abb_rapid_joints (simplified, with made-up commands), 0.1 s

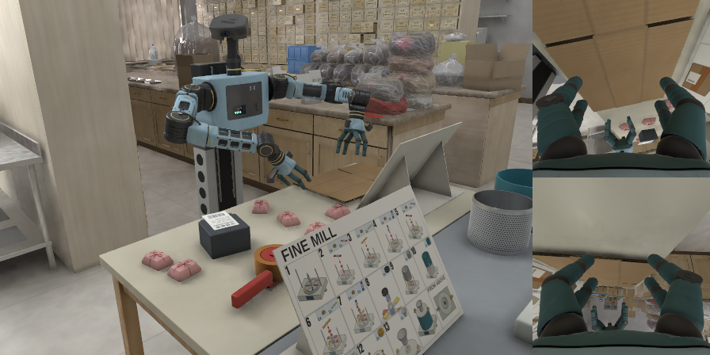R joints 75 48 -95 105 -80 41 46, 465 -43 854, 8 64 -76, -100 4 -8, 69, tips 19 -43 131, 19 43 131, -19 43 131, -19 -43 131. L joints 72 57 -70 97 -87 79 23, 517 216 926, 9 -34 -94, 96 -20 17, 101, tips 19 59 131, 19 -59 131, -19 -59 131, -19 59 131. Torso joints 666. Base. Camera 1522 -1144 1396, -71 63 -33, 67 74 -3
T_ROB_R: MoveAbsJ [75.0,48.3,-95.3,104.5,-80.4,41.2,46.0], v10, fine, tool0;
T_ROB_R: g_MoveTo 69.2;
T_ROB_R: Set_thumb [18.6,-42.8,131.2];
T_ROB_R: Set_index [18.6,42.6,131.5];
T_ROB_R: Set_middle [-18.6,42.5,131.5];
T_ROB_R: Set_ring [-18.6,-43.5,131.2];
T_ROB_L: MoveAbsJ [71.8,57.1,-70.3,96.6,-87.0,79.0,23.3], v10, fine, tool0;
T_ROB_L: g_MoveTo 101.4;
T_ROB_L: Set_thumb [18.9,58.5,130.9];
T_ROB_L: Set_index [18.6,-59.1,131.2];
T_ROB_L: Set_middle [-18.6,-58.7,131.1];
T_ROB_L: Set_ring [-18.6,58.9,131.0];
Set_torso [666.4];
Set_base [0.0,0.0,0.0];

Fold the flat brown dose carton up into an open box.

T_ROB_R: MoveAbsJ [75.7,46.8,-97.9,102.3,-82.3,44.4,51.6], v150, fine, tool0;
T_ROB_R: g_MoveTo 69.3;
T_ROB_R: Set_thumb [18.6,-43.5,131.2];
T_ROB_R: Set_index [18.6,42.5,131.4];
T_ROB_R: Set_middle [-18.6,42.5,131.4];
T_ROB_L: MoveAbsJ [73.6,49.7,-73.1,92.7,-88.7,84.6,28.8], v300, fine, tool0;
T_ROB_L: g_MoveTo 101.2;
T_ROB_L: Set_thumb [18.9,58.7,130.9];
T_ROB_L: Set_index [18.6,-59.3,131.2];
T_ROB_L: Set_middle [-18.6,-59.0,131.1];
T_ROB_L: Set_ring [-18.6,59.0,131.5];
